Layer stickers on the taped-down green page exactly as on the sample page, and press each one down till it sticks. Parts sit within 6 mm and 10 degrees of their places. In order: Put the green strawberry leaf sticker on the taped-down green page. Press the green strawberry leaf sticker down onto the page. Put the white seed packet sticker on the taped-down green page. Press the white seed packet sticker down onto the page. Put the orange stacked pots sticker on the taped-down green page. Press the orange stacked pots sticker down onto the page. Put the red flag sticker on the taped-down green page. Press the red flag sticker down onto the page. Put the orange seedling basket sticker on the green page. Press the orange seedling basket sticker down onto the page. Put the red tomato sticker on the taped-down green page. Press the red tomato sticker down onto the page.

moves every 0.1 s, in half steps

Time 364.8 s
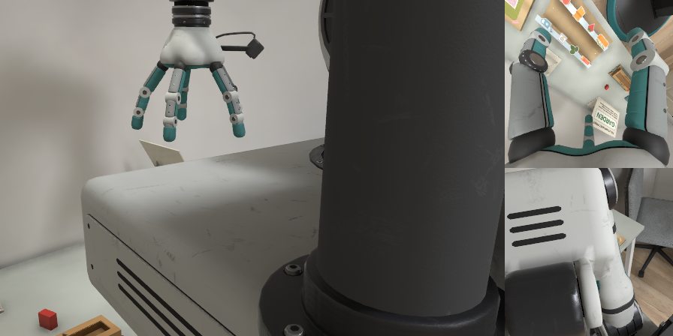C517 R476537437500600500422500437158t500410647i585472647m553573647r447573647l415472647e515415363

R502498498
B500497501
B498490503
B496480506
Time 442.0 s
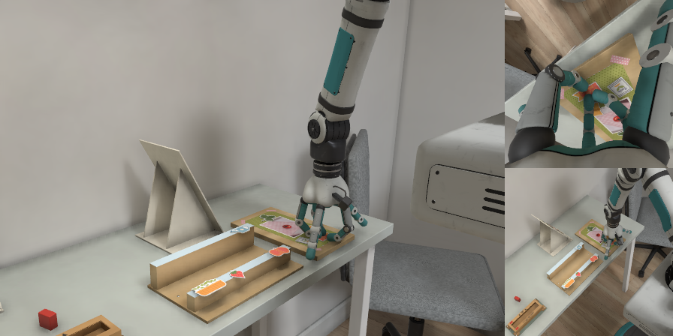C517 R542611487503600499424503565013t500484633i613463629m508511631r492511631l389464631e559457447

R509504499496500492500m505509505r494509505
R507500498495500490500r494508504
R505496497497500491500m504508505r494507504
R503494499r495505504
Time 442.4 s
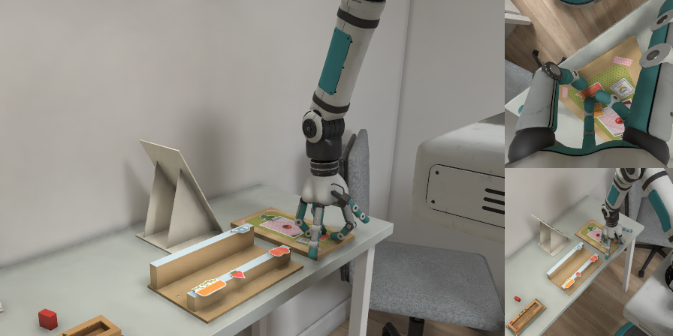C517 R543610487510600497424509564024t500482633i613463629m511516633r487518634l389464631e558457447

R503490499499500502500
Rr498501501
Rm500499499r502497498
R501498498m498496497r504495497
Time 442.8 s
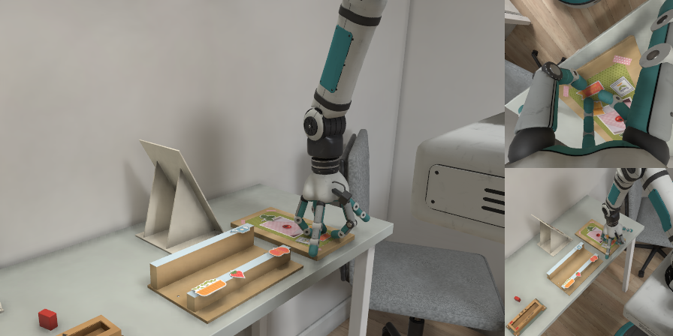C517 R543609487508600497424509564028t500481633i613463629m513520635r486519635l389464630e559456447

Rm498495497
R501498498
R503498492497500503500
R505498485492500504500
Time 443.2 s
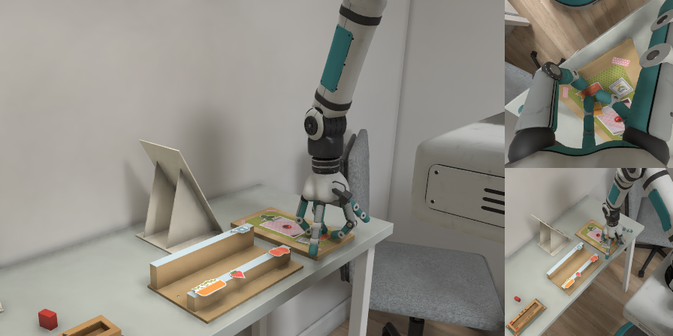C517 R543609486507600495424509564022t500481633i613463629m511515633r489515633l388464630e559456447

R505500485492500504500
R501504490495500503500
R502510494
R501514496
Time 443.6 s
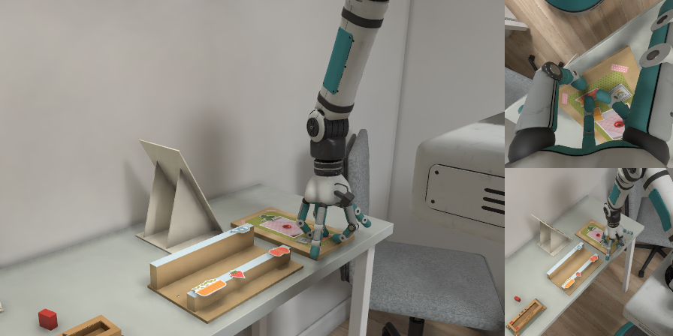C517 R543610485506600492424510564021t500481633i613463629m511515632r489515632l388464630e560457448

R501514498
R503518497
hold
R504516493m499503503r499503504
R504514493m499504504r499504505
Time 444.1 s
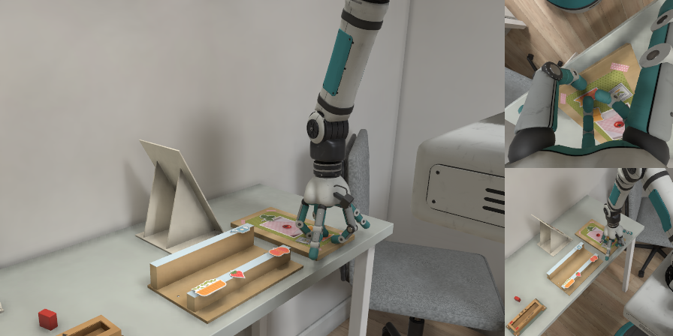C517 R543611485505600493424508564018t500481633i613463629m511512630r490512629l388464630e559458448

R504512493r499505506
R504506493m499505505
R504498493m499505505r499506506
R504490495m499505505r499506506
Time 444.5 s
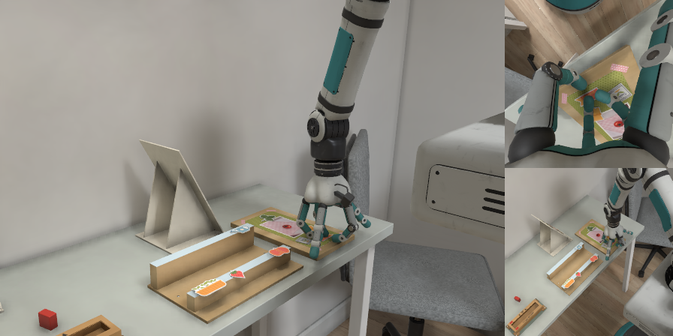C517 R543610484505600492424509564021t500482633i613463629m510515633r489515633l388464630e560457448

R503484497
Rm500502501
Rm501498498r500499498
R501498498r500497497
Rm501498498
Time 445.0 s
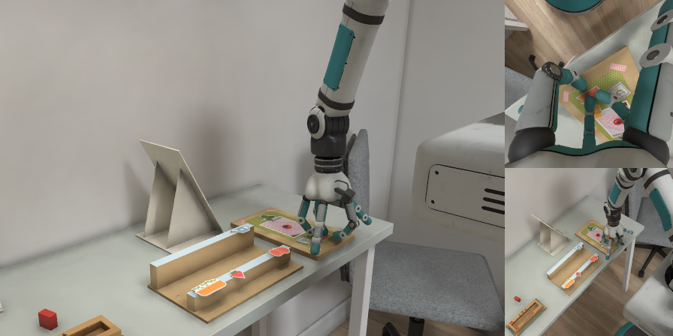C517 R543608484506599492424510564023t500481632i613463629m511516634r489517634l388464630e560455447

R501494498t500499500m501500499r500499498
R492478491t500495500m503503499r498503499
R482464479t500492500m505506499r496506499
R457466457501506503500t500490500m506508500r494508500
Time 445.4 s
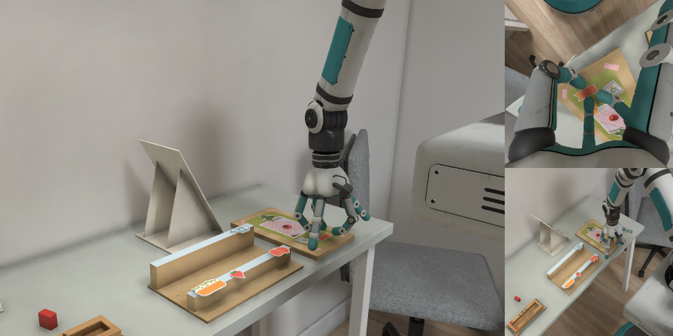C517 R541604482506600492424510564029t500477633i613463629m513518632r487518632l388464630e559452444

R439480436503510503500t500492500m505507500r495507500
R428490426504510501500
R426496425504510501500
R426498425503510503500
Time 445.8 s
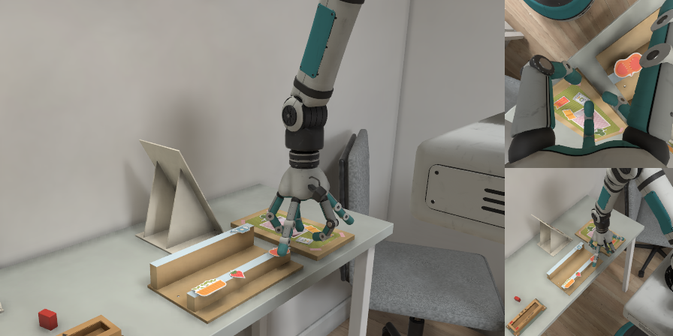C517 R526602467504600495429507570045t500469632i613463629m518525632r482525632l388464630e550447435

R428498426503510503500
R428498424503512503500
R426498425503512503500
R428498426503510503500
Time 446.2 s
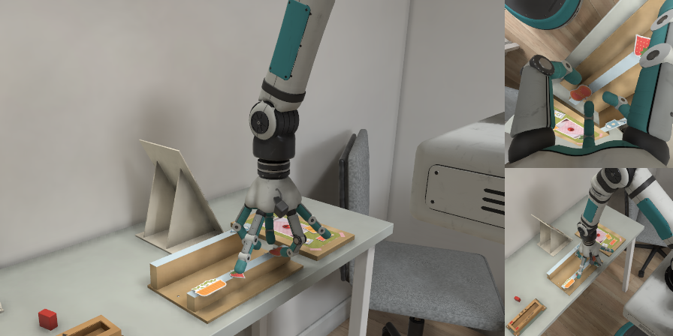C517 R509601451502600497435503576046t500469632i613463629m518525632r482525632l388464630e539446424

R428500426503510503500
R428500426503510503500
R429500428503508503500
R440498438501504503500
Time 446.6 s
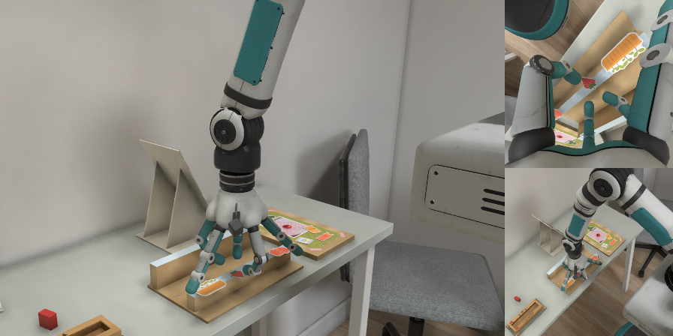C517 R493602434501600501441500581046t500469632i613463629m518525632r482525632l388464630e530447412

R455500451
R468502468
R482504479
R493502489
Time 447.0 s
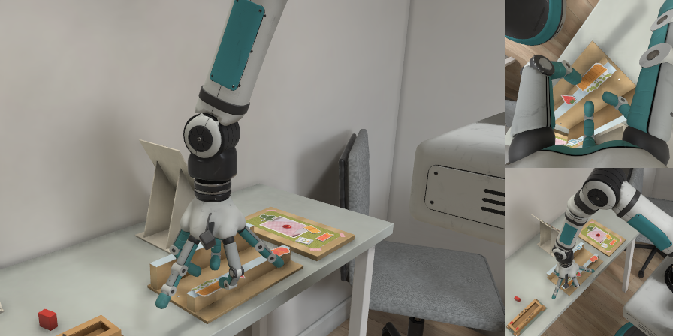C517 R485602426501600501441500581046t500469632i613463629m518525632r482525632l388464630e526448407

hold
hold
hold
hold
hold
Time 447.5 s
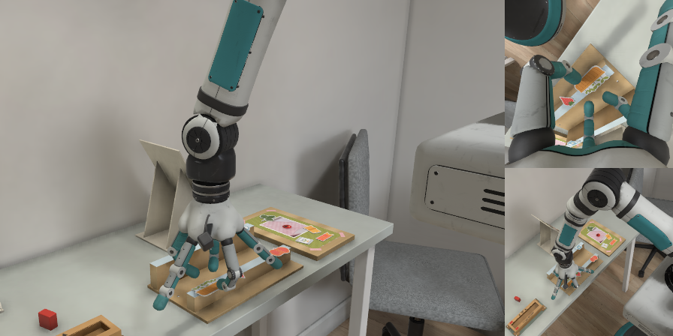C517 R484603426500600500441500581046t500469632i613463629m518525632r482525632l388464630e526449407

R503498503
hold
hold
hold
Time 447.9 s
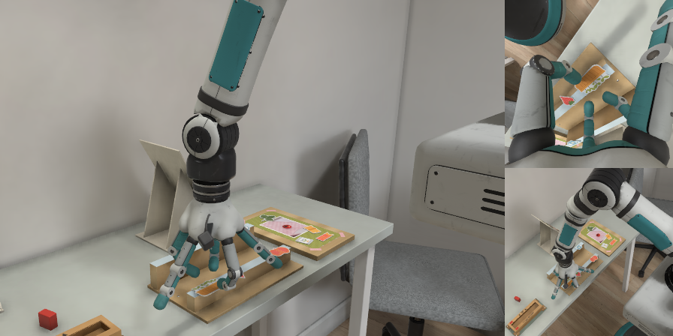C517 R484603426500600500441500581046t500469632i613463629m518525632r482525632l388464630e526449407

R504506501
R506512502499502502500
R506512502
R504508501
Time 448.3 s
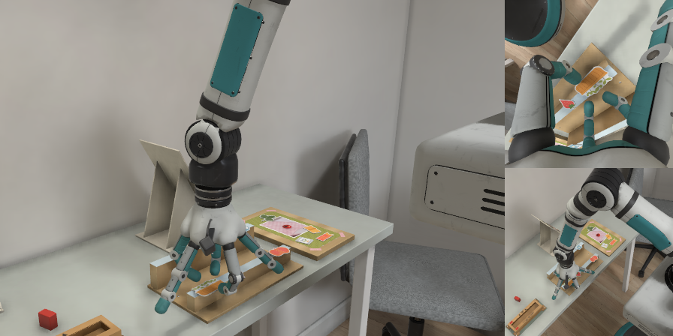C517 R485605427500600500442500581046t500469632i613463629m518525632r482525632l388464630e525450408

hold
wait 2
Rt500502500m498498500r502497500l499500499
Rt500504500m497496500r503496500
hold
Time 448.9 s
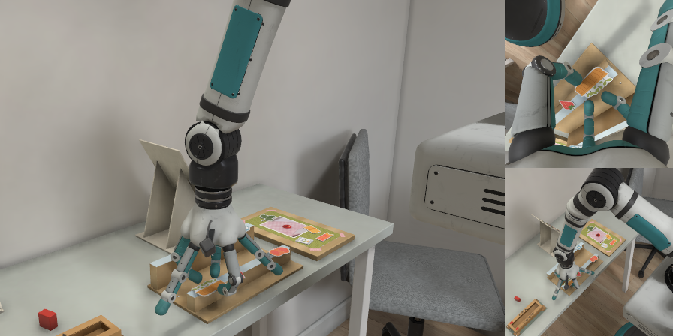C517 R485605427500600500442500581040t500472633i613463629m516522632r484522633l389464631e525451408

Rt500503500m497496500r503496500
Rt500505500m497496500r503496500
Rt500505500m497496500r503496500
Rt500499500m497496500r503496500
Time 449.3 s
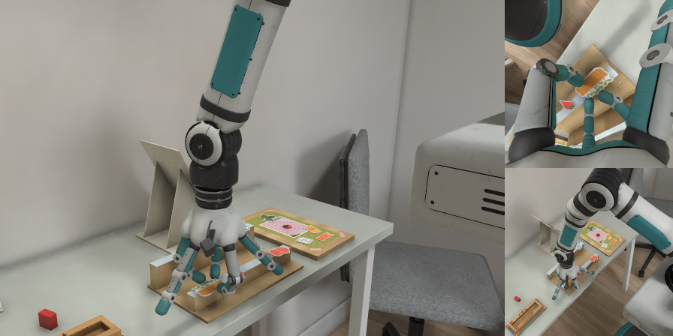C517 R485605426500600500442500581031t500475633i613463629m513519633r487518633l389464631e525450408

Rt500499500m500499500r503496500
Rr503496500
Rt500504498i499500500m499499499r500499499
Rt500505498i497501503m498498499l501500501
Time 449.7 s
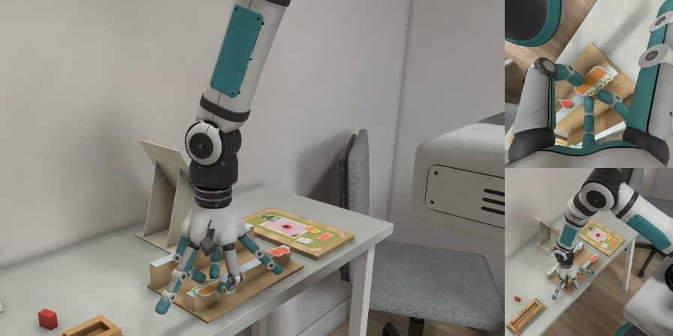C517 R485605427500600500442500581029t500474633i611464631m513517633r489516633l389464631e525450408

Ri495502504m498498498l503501503
Rt500503499i496502504l504501504
Ri497501503r500498499l504501503
R502500501i495502504l503501503
